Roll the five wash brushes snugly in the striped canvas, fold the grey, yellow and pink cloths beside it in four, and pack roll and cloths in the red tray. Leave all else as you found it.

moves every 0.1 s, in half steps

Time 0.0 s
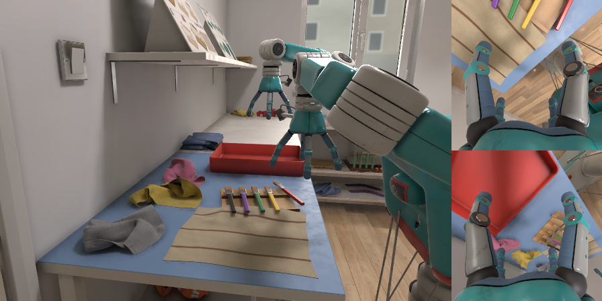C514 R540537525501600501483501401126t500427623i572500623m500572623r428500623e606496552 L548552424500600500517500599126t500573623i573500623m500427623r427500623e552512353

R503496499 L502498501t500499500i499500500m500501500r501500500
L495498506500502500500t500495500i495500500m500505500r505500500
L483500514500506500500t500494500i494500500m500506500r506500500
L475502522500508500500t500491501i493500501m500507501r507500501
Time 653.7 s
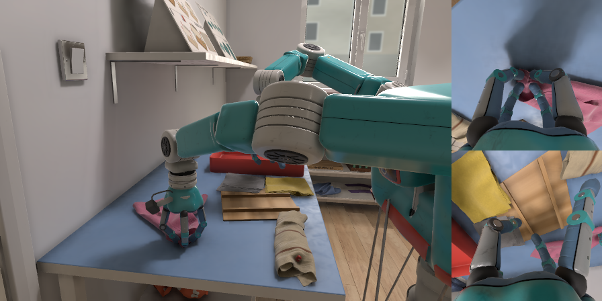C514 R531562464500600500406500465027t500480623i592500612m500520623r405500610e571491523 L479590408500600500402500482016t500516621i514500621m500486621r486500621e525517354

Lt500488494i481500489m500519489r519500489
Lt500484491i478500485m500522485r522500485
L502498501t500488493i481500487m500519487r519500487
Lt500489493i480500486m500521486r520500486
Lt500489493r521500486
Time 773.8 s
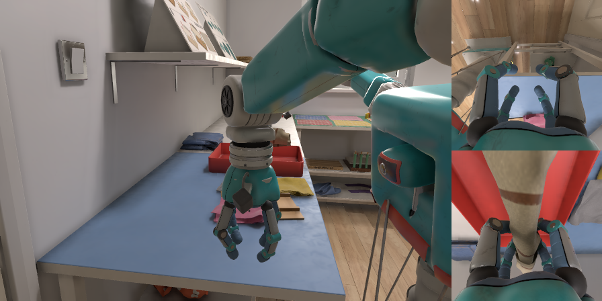C514 R534563550478597505419485444026t500482621i514500620m500520623r479500624e618499543 L511562355500600500418500442043t500529623i528500623m500472623r472500623e541485294

R503504508
hold
hold
hold
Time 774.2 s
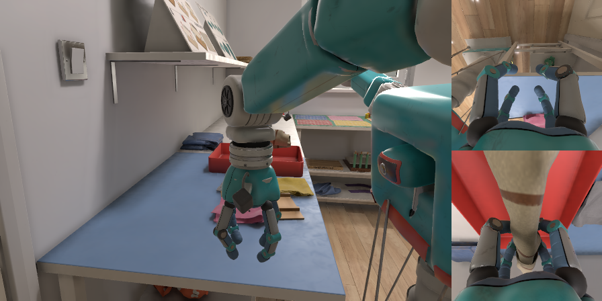C514 R534564551478597505419485444025t500482621i514500620m500520623r479500624e618500543 L511562355500600500418500442043t500529623i528500623m500472623r472500623e541485294

hold
hold
hold
hold
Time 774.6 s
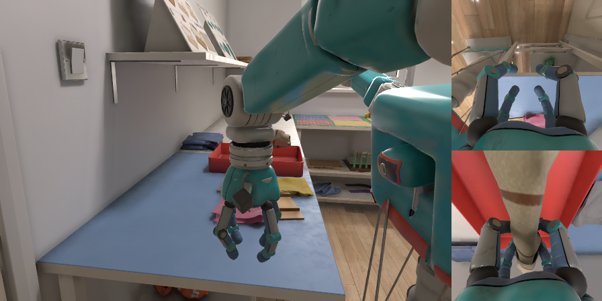C514 R534564551478597505419485444025t500482621i514500620m500520623r479500624e618500543 L511562355500600500418500442043t500529623i528500623m500472623r472500623e541485294

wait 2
R501506498499498502500
R501516498499496502500
R500520500
R499520502500498500500
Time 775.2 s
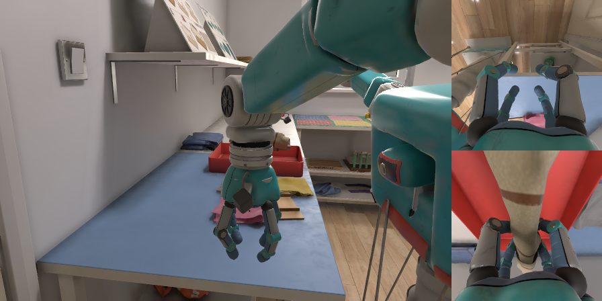C514 R534567551478597505420484442025t500482621i514500620m500520623r479500624e617500543 L511562355500600500418500442043t500529623i528500623m500472623r472500623e541485294

R501520503
R501520503
R502518505
R502518505
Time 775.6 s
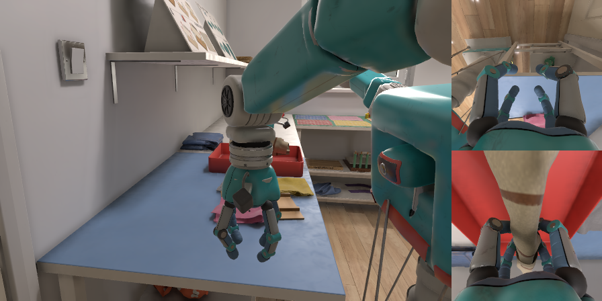C514 R534572552478597505420484442025t500482621i514500620m500520623r479500624e616500543 L511562355500600500418500442043t500529623i528500623m500472623r472500623e541485294

R503518508
R502516510
R503516512
R503514512e492496499
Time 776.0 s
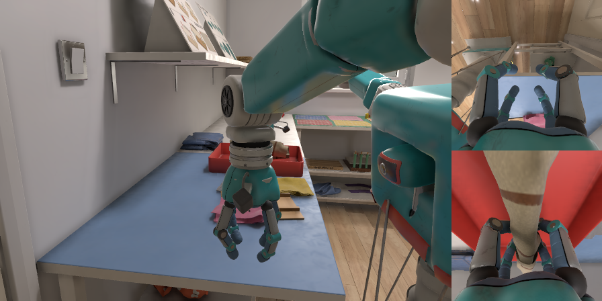C514 R534576554478597504420484442025t500482621i514500620m500520623r479500624e615501543 L511562355500600500418500442043t500529623i528500623m500472623r472500623e541485294

R504512515
R503510517500500500500
R505514518499500497500
R505512518499500497500
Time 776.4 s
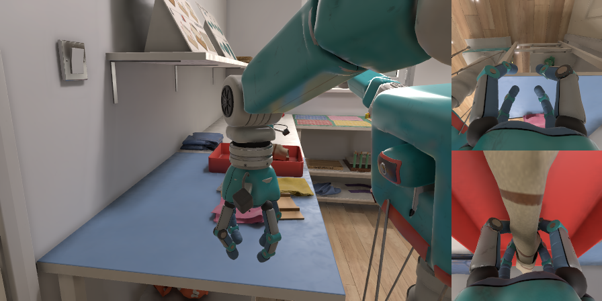C514 R535580558478598504420485442025t500482621i514500620m500520623r479500624e613500543 L511562355500600500418500442043t500529623i528500623m500472623r472500623e541485294

R505508518
R505508518501500498500
R504508519500500496500
R504508519
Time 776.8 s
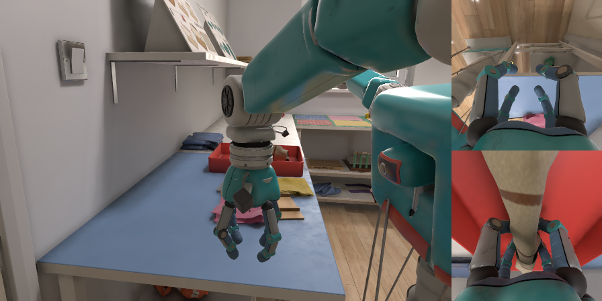C514 R535582562480598504420486442025t500482621i514500620m500520623r479500624e611501543 L511562355500600500418500442043t500529623i528500623m500472623r472500623e541485294

R504508519499500497500
R504506519499500497500
R504506521
R504506521501500498500
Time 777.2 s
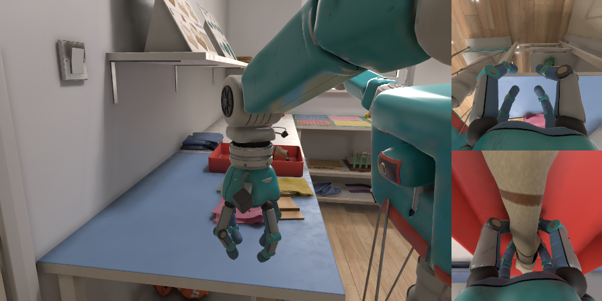C514 R536585566482598503419488442025t500482621i514500620m500520623r479500624e608501543 L511562355500600500418500442043t500529623i528500623m500472623r472500623e541485294

R504506519502500496500
R505504518
R505500513499500497500
R502498505
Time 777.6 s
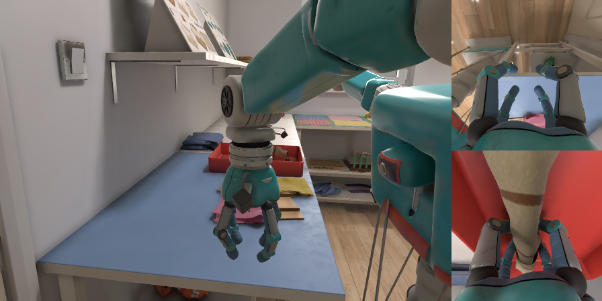C514 R537586570484599503419489442025t500482621i514500620m500520623r479500624e606502543 L511562355500600500418500442043t500529623i528500623m500472623r472500623e541485294

R502498501500500500500
hold
R503496499
hold
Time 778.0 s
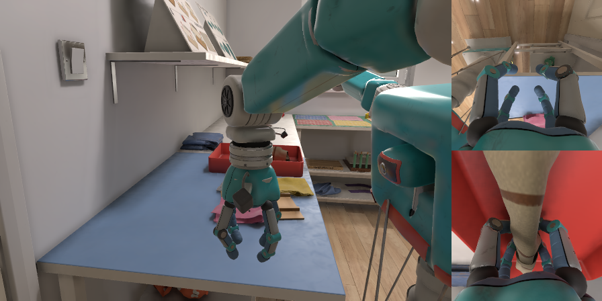C514 R537586570485599503419489442025t500482621i514500620m500520623r479500624e606502543 L511562355500600500418500442043t500529623i528500623m500472623r472500623e541485294

hold
hold
R501500503499500497500
R502502505498500495500
R501504507499500493500
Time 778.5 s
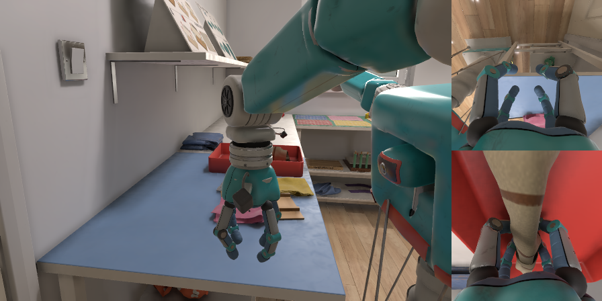C514 R537587571487599503419491442025t500482621i514500620m500520623r479500624e605503543 L511562355500600500418500442043t500529623i528500623m500472623r472500623e541485294

R503504508499500493500
R503506508499500493500
R503506508499500493500
R505506509499500493500
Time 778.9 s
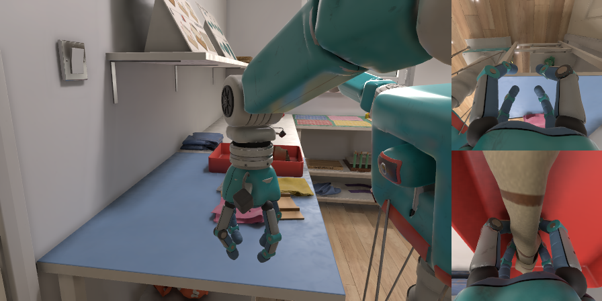C514 R537587572492600502419494442025t500482621i514500620m500520623r479500624e601503542 L511562355500600500418500442043t500529623i528500623m500472623r472500623e541485294

R505510509499500493500
R504510506498500495500t500503499i495500498m500487495r513500494
R505510504t500497501i504500501m500498498r503500497
Rt500493502i511500502m500505500r496500499
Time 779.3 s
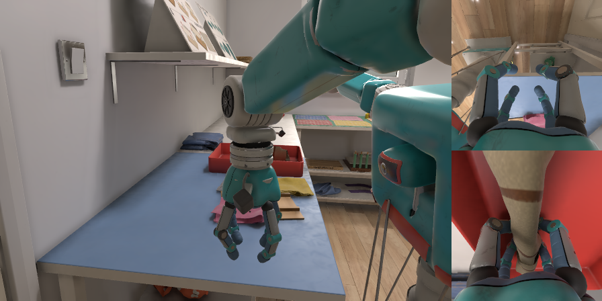C514 R537588573494600501419495442028t500480621i516500621m500521623r479500623e599504542 L511562355500600500418500442043t500529623i528500623m500472623r472500623e541485294

Rt500492502i512500502m500505500r495500500
Rt500493502i511500502m500505500r495500501
Rt500494501i509500501m500506500r493500501
Rm500507500r492500500
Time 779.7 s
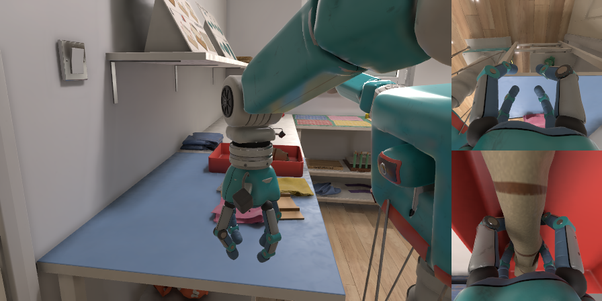C514 R537589573494600501418496442043t500472623i528500623m500528623r473500623e599504542 L511562355500600500418500442043t500529623i528500623m500472623r472500623e541485294

Ri503500500m500507500r493500500
Rm500502500r494500500
Rt500496499i503500500m500503500r494500500
Rr498500500
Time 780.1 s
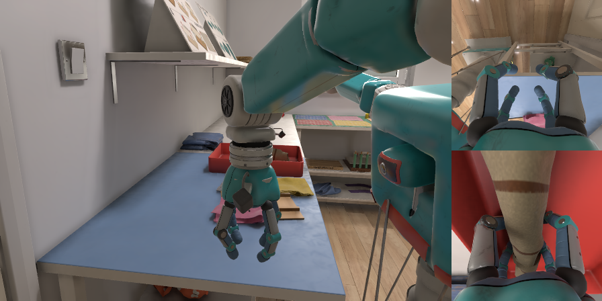C514 R537589573495600501418496442050t500469623i531500623m500532623r466500623e599504542 L511562355500600500418500442043t500529623i528500623m500472623r472500623e541485294

Rt500496500i503500500
hold
Rt500495500i505500500m500504500r497500500
Rt500496500m500504500
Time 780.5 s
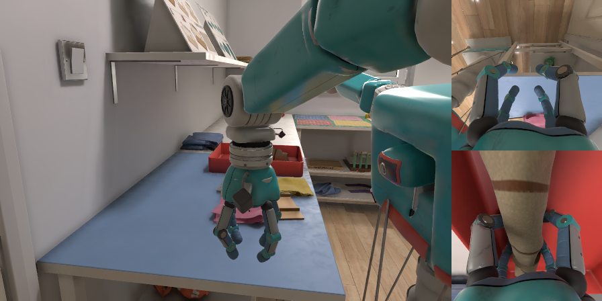C514 R537589573495600501418496442057t500464623i535500623m500535623r465500623e599504542 L511562355500600500418500442043t500529623i528500623m500472623r472500623e541485294

hold
R501498498
Rt500496500i505500500m500505500r496500500
Rt500496500r495500500
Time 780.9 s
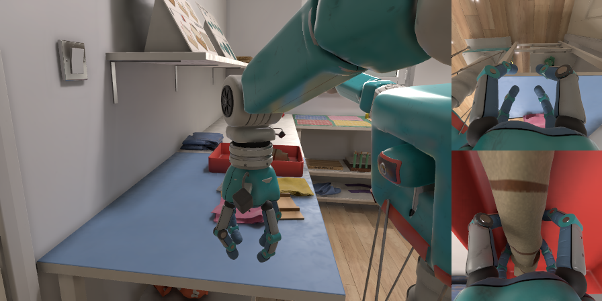C514 R537589573495600501418496442065t500461623i539500623m500539623r462500623e599504542 L511562355500600500418500442043t500529623i528500623m500472623r472500623e541485294

Ri505500500
hold
R501498498t500496500i506500500m500504500r496500500
Rt500495500i507500500m500505500r495500500
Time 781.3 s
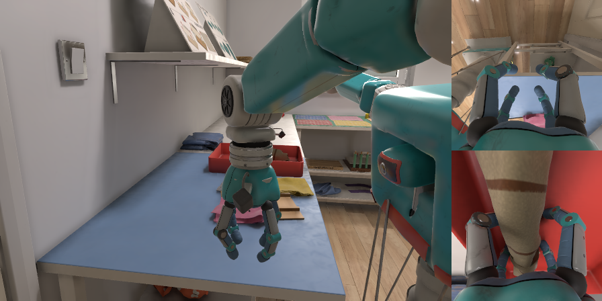C514 R537589573495600501418496442072t500457623i543500623m500542623r458500623e599504542 L511562355500600500418500442043t500529623i528500623m500472623r472500623e541485294

R501496498t500496500i507500500m500504500
hold
Rt500496500i505500500m500504500r496500500
R501498498t500496500i503500500m500505500r495500500
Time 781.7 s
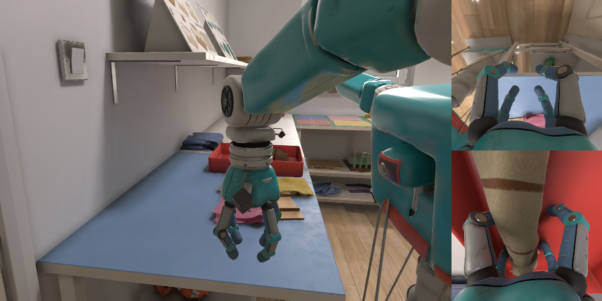C514 R537589573495600501418496442080t500453623i549500623m500547623r454500623e599504542 L511562355500600500418500442043t500529623i528500623m500472623r472500623e541485294

Ri501500500m500504500
Rt500498500
Rt500496500i503500500m500504500r496500500
R501498498t500496500i505500500m500505500r496500500
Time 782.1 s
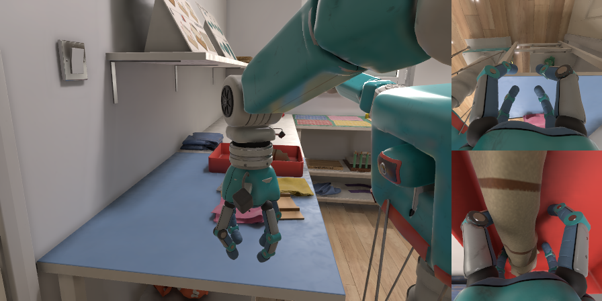C514 R537589572495600501418496442088t500449623i551500623m500551623r449500623e599504542 L511562355500600500418500442043t500529623i528500623m500472623r472500623e541485294

Rm500504500r496500500
Rt500498500i505500500
hold
hold
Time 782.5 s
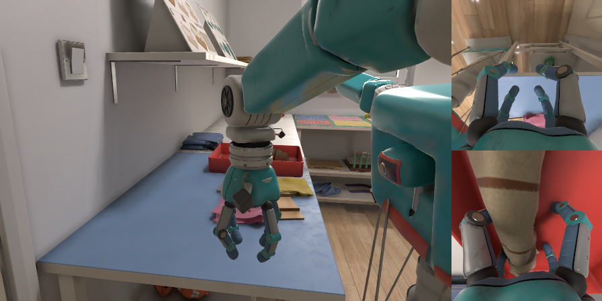C514 R537589572495600501418496442094t500446623i555500623m500553623r447500623e599504542 L511562355500600500418500442043t500529623i528500623m500472623r472500623e541485294

Rt500498500i504500500m500502500r498500500
hold
R501498498m500502500r498500500
hold
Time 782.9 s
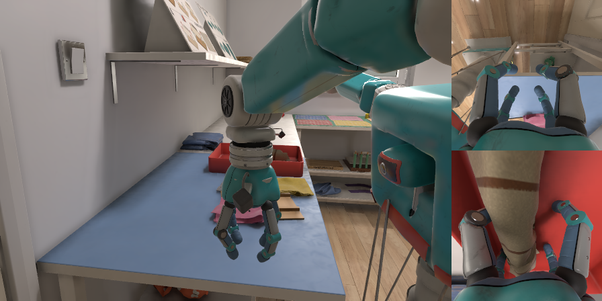C514 R537589572495600501418496442097t500445623i557500623m500555623r445500623e599504542 L511562355500600500418500442043t500529623i528500623m500472623r472500623e541485294

Ri501500500
hold
R502496501i499500500
R502488501
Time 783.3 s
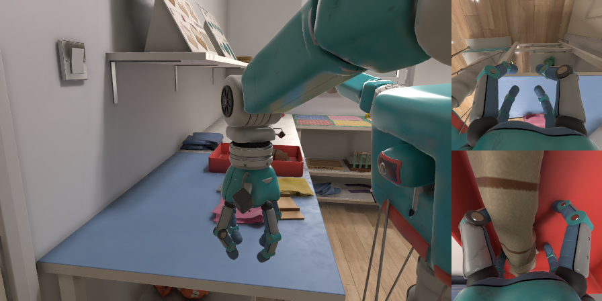C514 R537589572495600501418496442097t500445623i558500623m500555623r445500623e599504542 L511562355500600500418500442043t500529623i528500623m500472623r472500623e541485294

R503480499
R503476499i499500500
R502476501i499500500
R502476501
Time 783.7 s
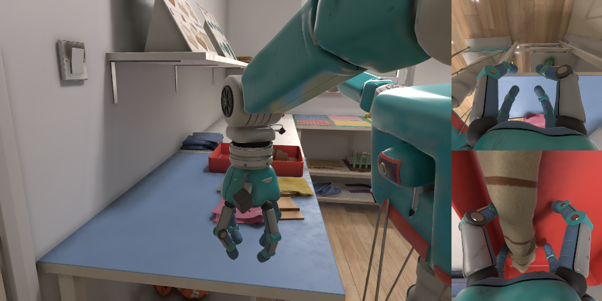C514 R537585572495600501418496442097t500445623i557500623m500555623r445500623e601503542 L511562355500600500418500442043t500529623i528500623m500472623r472500623e541485294

R503476499i499500500
R501476498
R500476500
R500466500
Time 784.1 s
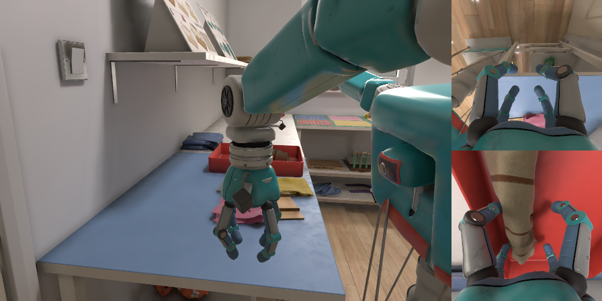C514 R537580572495600501418496442097t500445623i556500623m500555623r445500623e602502542 L511562355500600500418500442043t500529623i528500623m500472623r472500623e541485294

R503458499
R503452499
R503456499
R502470501
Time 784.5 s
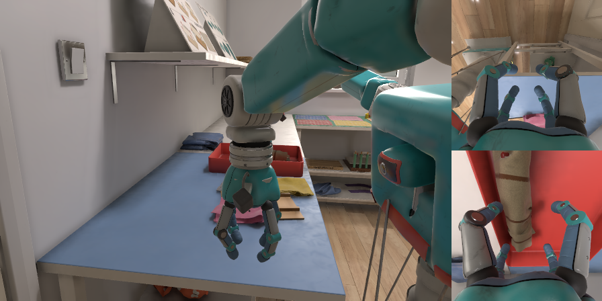C514 R537571572494600501418496442097t500445623i556500623m500555623r445500623e605500542 L511562355500600500418500442043t500529623i528500623m500472623r472500623e541485294

hold
hold
hold
hold
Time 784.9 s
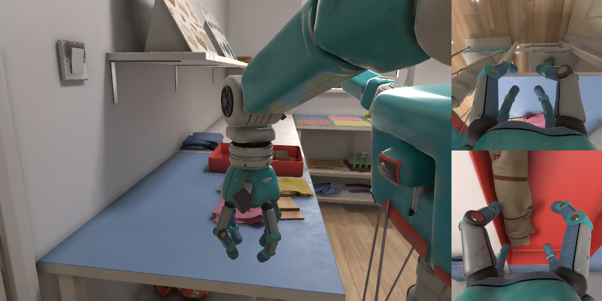C514 R537570572495600501418496442097t500445623i556500623m500555623r445500623e605500542 L511562355500600500418500442043t500529623i528500623m500472623r472500623e541485294

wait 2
Rt500499500i502500500m500501500r497500500
Rt500494501i512500499m500506501r491500499
Rt500488501i525500495m500512501r472500494
Rt500486500i533500489m500515500r469500491
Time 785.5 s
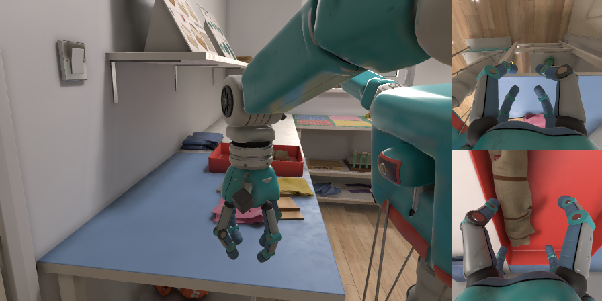C514 R537570572495600501418496442114t500436624i572500621m500564624r429500621e605500542 L511562355500600500418500442043t500529623i528500623m500472623r472500623e541485294

Rt500488499m500512499r471500488
Ri516500491
Ri508500494
Ri506500495r495500496
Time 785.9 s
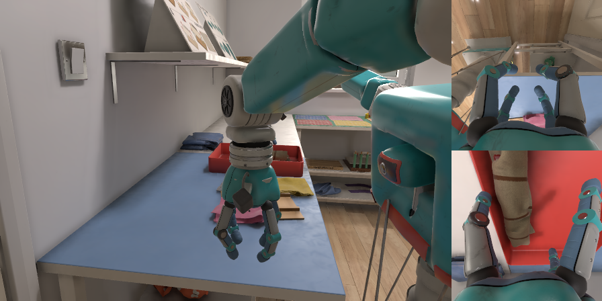C514 R537570572495600501418496442126t500427623i593500611m500573623r407500611e605500542 L511562355500600500418500442043t500529623i528500623m500472623r472500623e541485294

Rr496500497
R499496493500508500500t500503501m500496501
R496492481500522500500t500507502i499500501m500490503r501500501
R491490470500532500500t500505500i501500500m500495500r501500500
